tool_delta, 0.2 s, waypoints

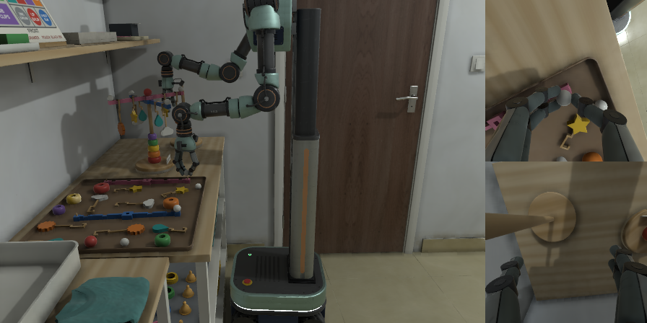R -372 352 1882, 0 100 0, -7 0 -100, 126, tips 0 -75 146, 12 74 147, -12 74 147. L -228 518 1388, 0 100 0, 87 0 -49, 13, tips 0 14 145, 12 -16 146, -12 -15 146. Base. Camera 1390, -1 33 94, 100 2 0

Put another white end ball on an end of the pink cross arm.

R500500500500500500500 L500501503500500500488t500489495i500510497m500508497
